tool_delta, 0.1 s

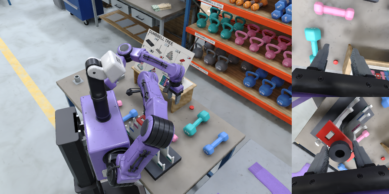R 4 850 768, 0 100 0, -10 0 100, 55. L 157 949 961, 1 100 0, -63 0 78, 52. Base. Camera 1181, -1 70 72, 100 1 0

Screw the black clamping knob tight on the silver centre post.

R501500500500500498500 L500500500 B500500500
